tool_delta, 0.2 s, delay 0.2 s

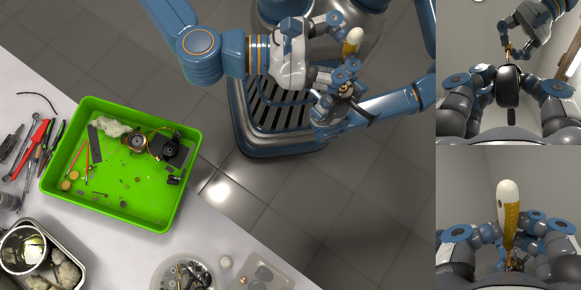R 190 437 287, 100 -10 -2, -1 18 -98, 12, tips 0 -18 107, 15 17 109, -15 16 109. L 227 586 293, -19 -98 -8, -77 20 -60, 22, tips 0 23 115, 15 -22 117, -15 -22 117. Camera 901, 0 95 31, 100 0 0

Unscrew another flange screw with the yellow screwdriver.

R500500500500500500488t500509493i500490493m499492495 L500500497500500500485t500485492i491513492m507513493
